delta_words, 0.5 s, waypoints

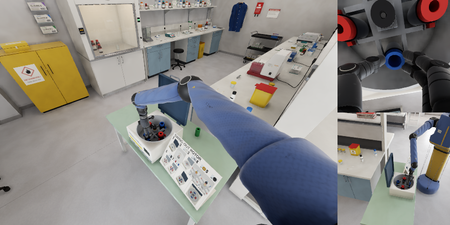R -188 865 754, 2 100 -1, 47 -2 -88, 34, tips 0 -29 176, 15 28 178, -15 28 178. Base. Head -11 40. Camera 1023, 0 65 76, 100 0 0

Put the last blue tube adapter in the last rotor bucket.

R down 1 open 7t500496500i500504500m500504500 B500500500 E501500
